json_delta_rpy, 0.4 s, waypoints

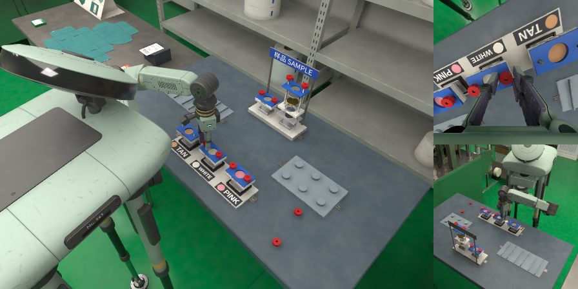R 483 -57 96, 0 0 -100, 60 80 0, 28. Base. Camera -110 -538 899, 55 40 -73, 59 -81 0

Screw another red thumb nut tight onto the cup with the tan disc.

{"arm": {"position": {"x": -0.7, "y": -0.7, "z": 5.9}, "rotation": {"roll": -0.1, "pitch": 0.0, "yaw": -0.1}, "grip": 0.31}}
